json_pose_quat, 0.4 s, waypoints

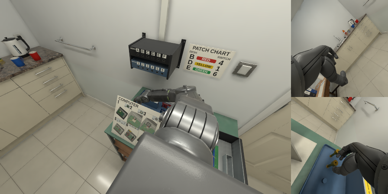R 437 -541 69, 0 0 -100, 97 -24 0, 28, tips 12 19 104, 20 60 105, 5 59 105, -8 34 56, -18 33 50. L 531 300 378, 41 8 -91, -90 15 -40, 28, tips 13 -11 91, 13 -67 92, 5 -36 62, -8 -34 55, -18 -33 50. Base. Head -60 46. Camera 93 -71 772, 35 -61 -72, -87 -50 0
{"right": {"position": [0.437, -0.541, 0.069], "rotation": [0.000, -0.787, -0.617, -0.001], "gripper": 0.028, "thumb": [0.012, 0.019, 0.104], "index": [0.020, 0.060, 0.105], "middle": [0.005, 0.059, 0.105], "ring": [-0.008, 0.034, 0.056], "little": [-0.018, 0.033, 0.050]}, "left": {"position": [0.531, 0.300, 0.378], "rotation": [0.187, -0.643, 0.735, -0.108], "gripper": 0.028, "thumb": [0.013, -0.011, 0.091], "index": [0.013, -0.067, 0.092], "middle": [0.005, -0.036, 0.062], "ring": [-0.008, -0.034, 0.055], "little": [-0.018, -0.033, 0.050]}, "base": [0.000, 0.000, 0.000], "head": [-1.051, 0.799]}

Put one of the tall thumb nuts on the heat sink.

{"right": {"position": [0.437, -0.541, 0.059], "middle": [0.005, 0.060, 0.105], "ring": [-0.009, 0.034, 0.055], "little": [-0.018, 0.033, 0.049]}, "left": {"position": [0.530, 0.300, 0.378], "gripper": 0.029}, "head": [-1.049, 0.799]}
